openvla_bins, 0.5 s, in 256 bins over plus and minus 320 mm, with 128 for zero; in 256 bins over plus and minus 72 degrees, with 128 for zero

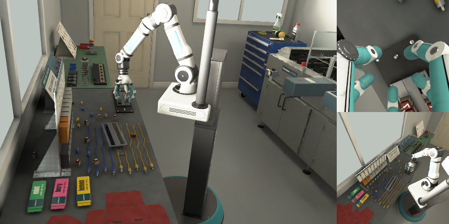R -274 -83 2007, 3 99 12, -33 -11 94, 62, tips 0 -39 146, 37 -12 146, 23 31 147, -23 32 147, -37 -12 146. Base. Camera 883, 8 -90 -42

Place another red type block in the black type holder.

119 151 85 120 104 110 101 128 128 128 128 128 128 128 128 128 128 128 128 128 128 128 128 128 128
